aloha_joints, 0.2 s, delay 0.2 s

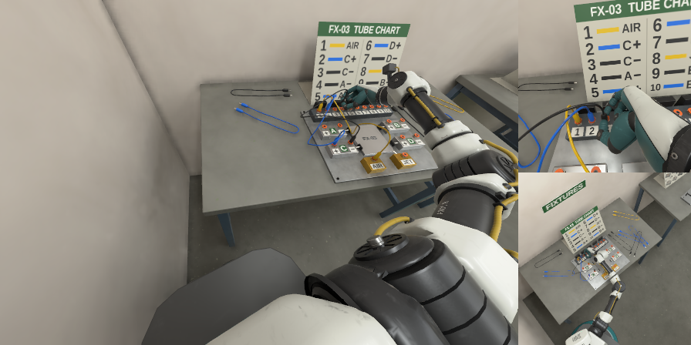R joints 18 79 72 102 -47 23, 526 -630 81, 38 53 -76, 82 -58 0, 3, tips 17 34 106, 19 58 107, 7 45 62, -10 44 55, -22 42 50. Torso joints 208. Base. Head -27 48. Camera 141 -42 487, 46 -30 -84, -45 -89 7
[0.312, 1.379, 1.264, 1.783, -0.813, 0.396, 0.03, 0.017, 0.034, 0.106, 0.019, 0.058, 0.107, 0.007, 0.045, 0.062, -0.010, 0.044, 0.055, -0.022, 0.042, 0.050, 0.208, 0.000, 0.000, 0.000, -0.469, 0.838]

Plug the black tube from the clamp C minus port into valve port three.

[0.356, 1.347, 1.246, 1.742, -0.846, 0.392, 0.00, 0.017, 0.039, 0.104, 0.020, 0.052, 0.104, 0.007, 0.045, 0.062, -0.010, 0.044, 0.055, -0.022, 0.042, 0.050, 0.208, 0.000, 0.000, 0.000, -0.469, 0.838]
